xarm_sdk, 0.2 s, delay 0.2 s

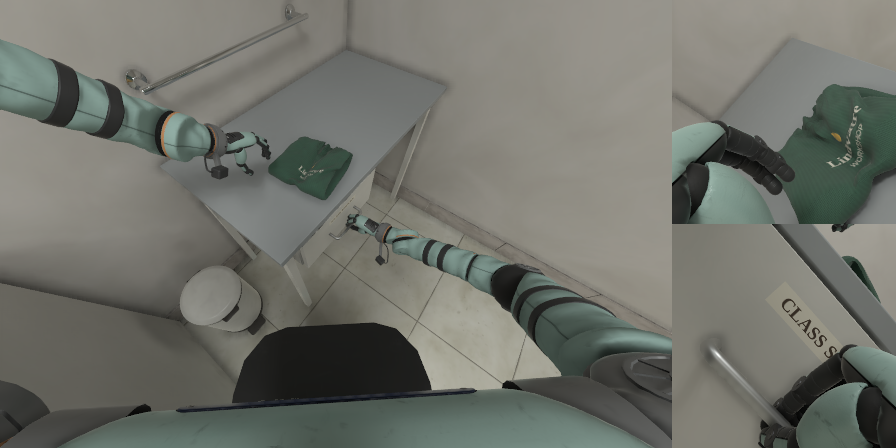R 525 -74 60, 40 50 -77, 49 60 64, 0, tips 13 36 103, 16 43 104, 3 41 103. L 565 167 322, 13 -11 -99, -78 61 -17, 45, tips 12 -10 104, 18 -68 105, 3 -68 105. Base. Head -3 52. Camera 142 -2 731, 50 -3 -86, -5 -100 1
right.set_servo_cartesian([524.6, -74.2, 60.2, 140.3, 0.0, 140.8])
right.set_gripper_position(0)
right.move_thumb(12.6, 36.0, 103.5)
right.move_index(16.5, 42.8, 104.3)
right.move_middle(3.2, 41.1, 103.0)
left.set_servo_cartesian([564.6, 167.0, 322.1, -170.3, -0.2, -128.0])
left.set_gripper_position(478)
left.move_thumb(12.5, -10.2, 104.4)
left.move_index(17.7, -68.0, 105.3)
left.move_middle(3.4, -68.2, 105.1)
base.move(0.0, 0.0, 0.0)
head.move(-3.0, 51.6)

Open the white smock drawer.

right.set_servo_cartesian([507.2, -95.5, 64.8, 139.3, -0.2, 140.2])
right.move_thumb(16.0, 59.7, 90.9)
right.move_index(16.4, 27.5, 97.0)
right.move_middle(3.7, 36.7, 100.5)
left.set_servo_cartesian([563.2, 166.3, 323.1, -170.3, 0.0, -128.0])
left.set_gripper_position(482)
left.move_thumb(12.6, -10.2, 104.3)
left.move_index(17.5, -68.2, 105.4)
left.move_middle(3.9, -68.5, 105.1)
base.move(-0.2, 0.0, 0.0)
